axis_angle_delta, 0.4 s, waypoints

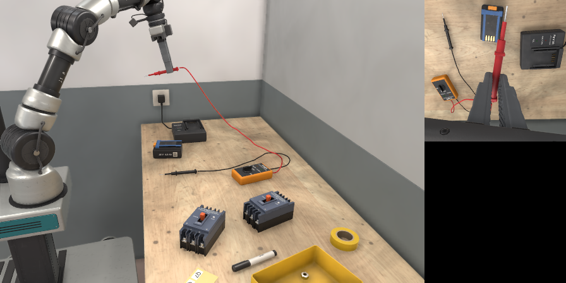R 485 319 352, 21 -8 -97, 31 95 -1, 10. Camera 258 -973 617, 27 88 -40, 96 -29 0

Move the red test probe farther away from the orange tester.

position: -1.2 -2.6 -13.4; rotation: 0.00 0.22 0.98 18.6; gripper: 0.0
